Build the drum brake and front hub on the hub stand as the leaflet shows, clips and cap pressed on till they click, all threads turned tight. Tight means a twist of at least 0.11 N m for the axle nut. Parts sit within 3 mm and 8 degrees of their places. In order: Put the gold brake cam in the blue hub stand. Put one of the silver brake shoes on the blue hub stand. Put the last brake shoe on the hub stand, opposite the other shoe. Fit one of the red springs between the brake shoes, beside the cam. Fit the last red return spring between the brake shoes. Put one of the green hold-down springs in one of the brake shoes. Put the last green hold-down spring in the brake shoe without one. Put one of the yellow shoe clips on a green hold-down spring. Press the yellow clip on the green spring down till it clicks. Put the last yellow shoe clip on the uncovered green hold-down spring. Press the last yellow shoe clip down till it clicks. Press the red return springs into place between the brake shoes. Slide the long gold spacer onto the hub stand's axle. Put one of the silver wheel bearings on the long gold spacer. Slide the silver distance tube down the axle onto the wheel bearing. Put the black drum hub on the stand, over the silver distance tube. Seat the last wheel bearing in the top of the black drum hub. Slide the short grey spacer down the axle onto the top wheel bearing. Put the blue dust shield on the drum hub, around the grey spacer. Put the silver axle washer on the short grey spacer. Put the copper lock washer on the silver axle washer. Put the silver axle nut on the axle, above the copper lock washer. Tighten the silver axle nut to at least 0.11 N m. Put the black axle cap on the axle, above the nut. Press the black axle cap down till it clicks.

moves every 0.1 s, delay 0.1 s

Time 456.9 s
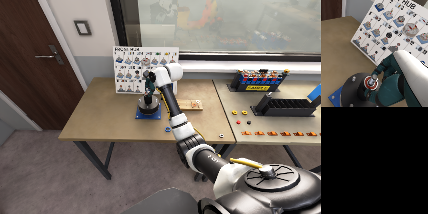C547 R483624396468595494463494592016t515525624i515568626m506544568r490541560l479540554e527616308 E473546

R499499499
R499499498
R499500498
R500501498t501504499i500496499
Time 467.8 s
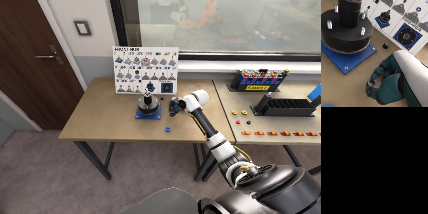C547 R515653385471595489463500593006t515532624i515562626m507544568r490541561l478540555e563622292 E473546

R475457507
R474456507
R474454508500499500500
R474454508
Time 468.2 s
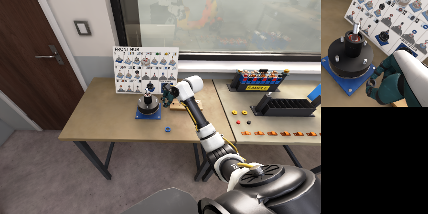C547 R505635389471595489463500593006t515532624i515562626m507544568r490541561l478540555e554620300 E473546

R473456507
R472458507
R469461509500499500500
R467467509
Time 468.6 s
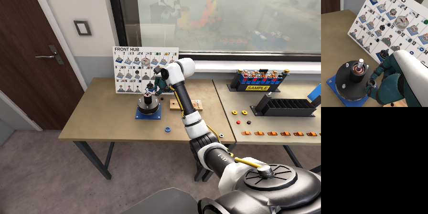C547 R492616393471595488462500593006t515532624i516562626m507544568r490541561l478540555e535613311 E473546

R469480508
R477493506
R487498503
hold
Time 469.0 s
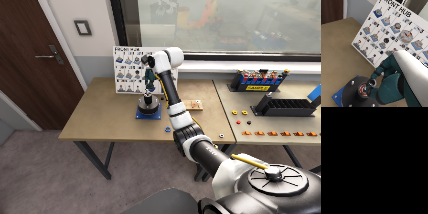C547 R483611396471595488462500592006t515532624i516562626m507544568r490541561l478540555e525609314 E473546

hold
hold
hold
hold
R499502498
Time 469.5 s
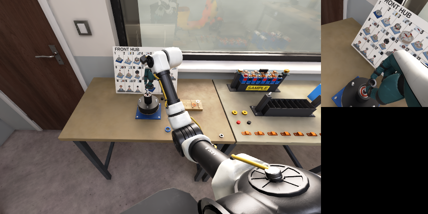C547 R482611396471595488462500592006t515532624i516562626m507544568r490541561l478540555e523609315 E473546

R499506498
R500507498
R500504499
R500501499
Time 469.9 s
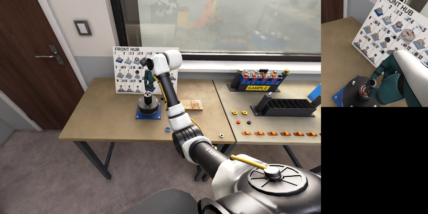C547 R482614396471595488462500592006t515532624i515562626m507544568r490541561l478540555e524610314 E473546

hold
hold
hold
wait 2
R499498498
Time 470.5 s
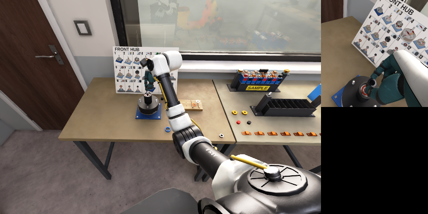C547 R483615396471595488462500592006t515532624i516562626m507544568r490541561l478540555e524610313 E473546

hold
R500498498
R500498498
hold
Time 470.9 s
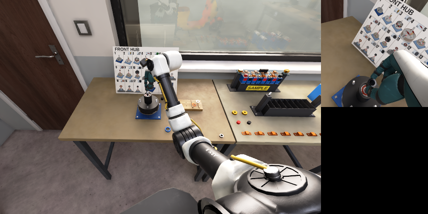C547 R483615396471595488462500592006t515532624i516562626m507544568r490541561l478540555e524610313 E473546

R499499498
R499506499
R500513499
R500517498
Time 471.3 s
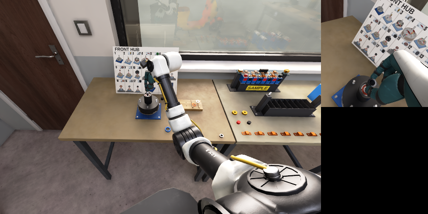C547 R482617396471595488462500592006t515532624i516562626m507544568r490541561l478540555e524610313 E473546

R500516498
R499513499
R500509499
hold
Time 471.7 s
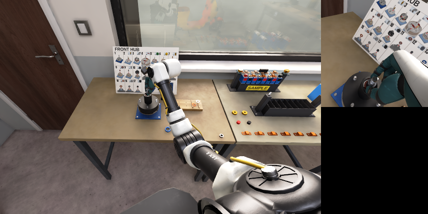C547 R482624396471595488462500592006t515532624i516562626m507544568r490541561l478540555e525613310 E473546

R500499498
hold
hold
Rt501504499i501495499
Rt500501500i500498500
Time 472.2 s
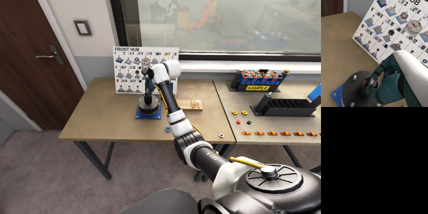C547 R483624396471595488462500592006t515532624i515562626m507544568r490541561l478540555e525613310 E473546

Rt500499500i500501500
Rt500497500i500503500
Rt500495500i500505500
Rt500493500i500506500m500500502r500500502l500500502
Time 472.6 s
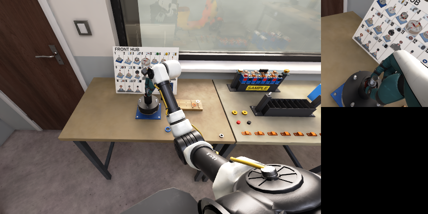C547 R483624396471595488462500592008t515531625i516564626m507544568r490541561l478540555e525613310 E473546

Ri499505499r500499503l501499502
Rm500500502l501499503
Rt500500499m500500502r500500502l500500502
R499498499t500501500i500499500m500500502r500500502l500500502
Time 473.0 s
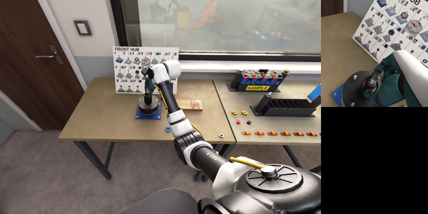C547 R483624396471595488462500592018t515524624i515570625m507543570r490540564l479539558e525614310 E473546

Rm500500502
Rm500500502
Rm500500502r500500501
R500497499m500500502
R500491499
R500483499
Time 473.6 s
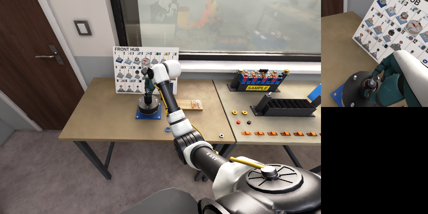C547 R483624396471595488462500592016t515525625i515569625m507543574r490540566l479539559e525613310 E473546

R499478498
R499477498
R499479498
R500482499
